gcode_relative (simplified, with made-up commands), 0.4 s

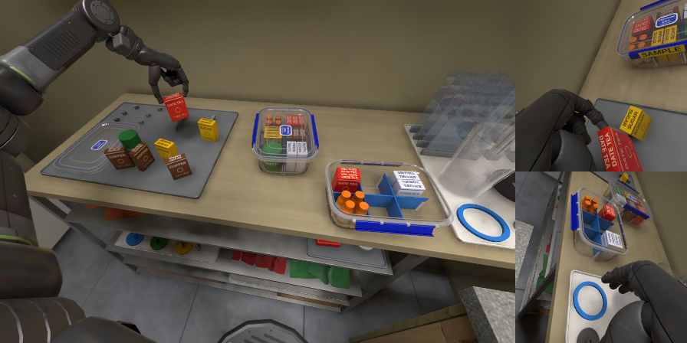R 460 -479 1021, 0 0 -100, 26 97 0, 96, tips 15 -12 123, 21 106 124, 4 106 125, -13 107 122, -28 104 102. L 579 457 1038, 0 0 -100, -82 57 0, 38, tips 15 -4 124, 21 -71 125, 6 -43 74, -10 -40 66, -22 -39 60. Base. Head 19 43. Camera 111 27 1335, 63 24 -74, 33 -94 -3

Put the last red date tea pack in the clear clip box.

T1 G91 G1 X0.3 Y-0.2 Z-0.3
T2 G91 G1 X-15.3 Y-105.4 Z2.0 A0.1 B0.0 C-6.6 S22.6
